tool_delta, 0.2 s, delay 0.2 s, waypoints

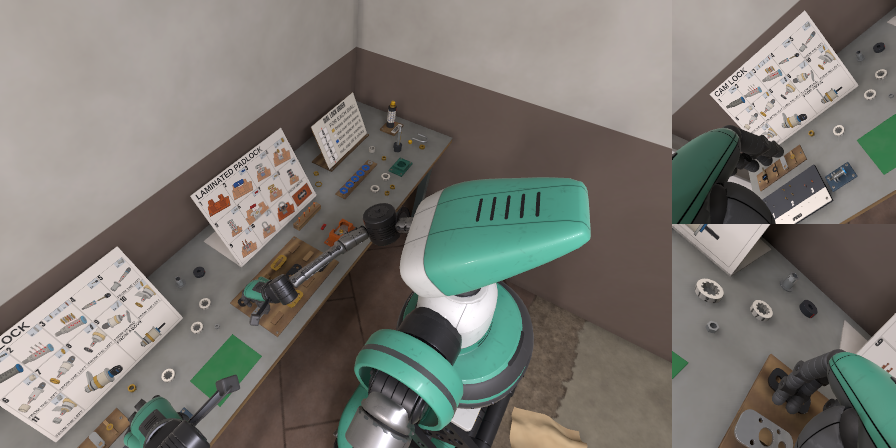R -242 1084 568, -4 100 4, -84 -5 54, 40, tips 15 20 125, 24 74 125, 6 75 125, -10 40 66, -21 39 59. L -275 746 157, 0 100 0, 82 0 -57, 96, tips 15 12 123, 21 -106 124, 4 -106 125, -13 -107 122, -28 -104 102. Base. Camera 1127, 0 77 64, 100 0 0

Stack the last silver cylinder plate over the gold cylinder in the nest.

R500498512500500500501t500500500i500500500m500500500r500500500l501500500 L500500500500500500500 B500500500
